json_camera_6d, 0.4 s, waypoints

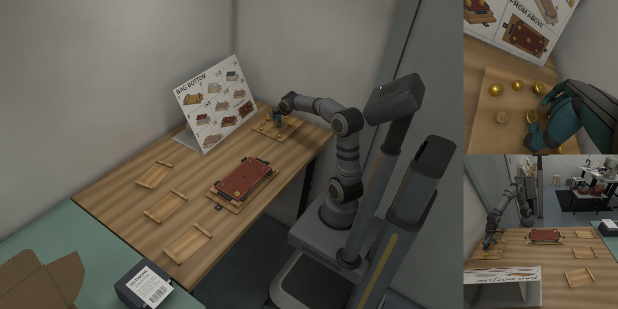R 205 -143 1677, -1 76 65, -22 -64 74, 20, tips 13 16 91, 14 62 91, 6 37 62. Base. Camera 1006, 1 -76 -65
{"arm": {"position": [0.205, -0.143, 1.677], "rotation": [-0.976, 0.136, -0.170, -0.217, -0.637, 0.740], "gripper": 0.020, "thumb": [0.013, 0.016, 0.091], "index": [0.014, 0.062, 0.091], "middle": [0.006, 0.037, 0.062]}, "base": [0.000, 0.000, 0.000]}

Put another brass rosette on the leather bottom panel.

{"arm": {"position": [0.205, -0.132, 1.686], "rotation": [-0.976, 0.135, -0.170, -0.217, -0.637, 0.740], "gripper": 0.020, "thumb": [0.013, 0.017, 0.091], "index": [0.014, 0.062, 0.091], "middle": [0.006, 0.037, 0.062]}, "base": [0.000, 0.000, 0.000]}
